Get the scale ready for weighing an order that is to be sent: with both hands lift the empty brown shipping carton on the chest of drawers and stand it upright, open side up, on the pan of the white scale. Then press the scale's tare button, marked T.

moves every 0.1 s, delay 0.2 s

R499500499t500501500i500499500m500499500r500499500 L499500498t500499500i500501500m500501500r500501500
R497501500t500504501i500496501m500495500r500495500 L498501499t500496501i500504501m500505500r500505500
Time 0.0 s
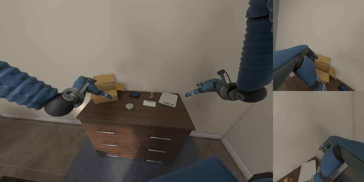C533 R609589394455566560578497562154t526483696i537667699m507668700r478668694e569457317 L438579384539562568572525436154t526517696i537333699m507332700r478331694e380468277

R493502501i500494501 L496503499t500495501i500506501
R485505505500500501500t500507501i500493501m500495500r500495500 L491506499501500499500t500493501i500507501m500505500r500505500
R475508509500499502500m500495500r500495500 L485509498502500497500m500505500r500505500
R462512513500499503500t500505501i500499500m500499500 L477514498503500496500t500495501i500501500m500501500
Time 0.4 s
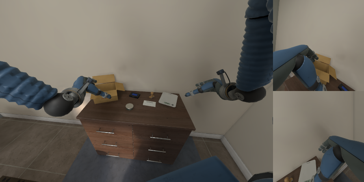C532 R608590394455566560578497562148t527488698i537660700m507663700r478663694e568458318 L438580384539562568572525435147t527511698i537340700m507337700r478337694e379468277

R450516517501499504500t500510502i500496501m500497500e468513513 L470518498503500495500t500490502i500504501m500503500
R440519518501500504500t500499500i500500499e459517515 L465522498503500494500t499500500i500500499
R433521517501500505500t500497499i500501499e453520515 L463524498504500493500t500503499i500499499m500502500
R429522515502500505500i500502499e450521514 L463526498504500493500i500498499
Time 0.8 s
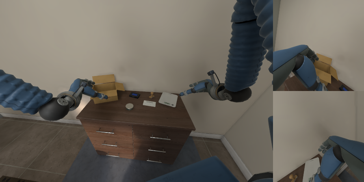C533 R596594399452565560578499563135t527496699i537656700m507659699r478659694e560461321 L431584384542559569573524436135t527503699i537344700m507341699r478340694e370475277

R427522512502499506500e449522511 L463526498504499493500i500499500
R426522508503499506500 L465527499504499493500t500501500
R425521505503500506500 L465527499504499493500
R424521502504500505500 L467528499505500493500
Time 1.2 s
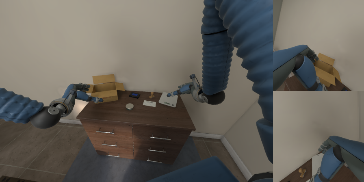C533 R575600404450561561578502562141t527491698i537658699m507658700r478659694e546467324 L420591384546553572575521437141t526508698i537342699m507342699r478340694e358486275

R424520500504500505500e463519502 L468528500505500492500
R423520497505500505500e471518503 L470528500505500492500
R424519495505500506500e485515507 L472528500504500492500
R424519493506500506500e493516511 L474528501504500493500
